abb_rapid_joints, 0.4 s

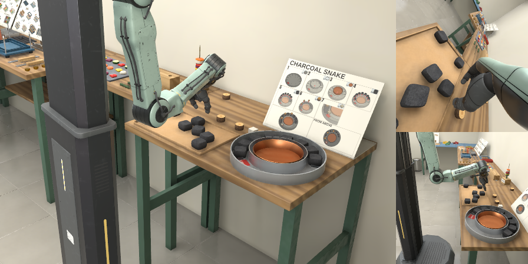R joints -11 4 106 35 -87 -86, 518 206 81, 34 3 -94, -10 100 -1, 30, tips 19 22 149, 20 90 150, 8 52 89, -13 48 80. Torso joints 765. Base. Camera -647 -1196 836, 57 70 -43, 78 -63 3
MoveAbsJ [-11.4,3.7,106.0,34.5,-86.7,-85.8], vmax, fine, tool0;
g_MoveTo 29.6;
Set_thumb [19.3,22.4,148.7];
Set_index [19.6,89.8,150.3];
Set_middle [8.2,52.5,89.2];
Set_ring [-13.3,48.4,79.6];
Set_torso [764.7];
Set_base [0.0,0.0,0.0];

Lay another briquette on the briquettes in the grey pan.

MoveAbsJ [-12.1,3.3,104.7,35.0,-84.9,-86.7], vmax, fine, tool0;
g_MoveTo 29.4;
Set_thumb [19.2,22.5,148.7];
Set_index [19.5,89.4,150.3];
Set_middle [8.2,52.5,88.9];
Set_ring [-13.3,48.4,79.7];
